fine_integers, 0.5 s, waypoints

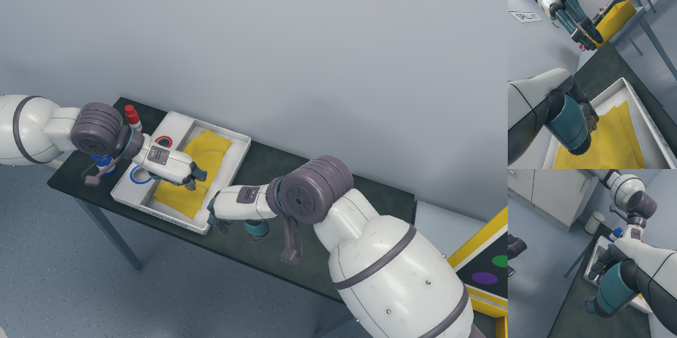R 556 -120 133, 1 0 -100, -6 100 0, 37, tips 21 29 153, 30 87 154, 6 87 154. L 640 54 56, 28 -19 -94, -16 96 -24, 0, tips 30 -54 100, 26 -59 153, 8 -55 93. Base. Camera 314 -240 777, 51 20 -84, 43 -90 4
55557,-12016,13263,-993,31341,-23,3715,2137,2931,15308,2969,8700,15429,583,8671,15405,63981,5407,5556,-2736,28499,-3177,0,2973,-5428,9987,2588,-5922,15345,824,-5451,9266,0,0,0

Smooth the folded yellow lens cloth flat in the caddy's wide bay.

55562,-12010,13256,-993,31342,-36,3692,2136,2954,15319,2966,8709,15427,585,8662,15399,63406,5367,5318,-2452,28614,-3181,0,3002,-5450,9978,2572,-5911,15377,858,-5429,9325,16,-6,-4
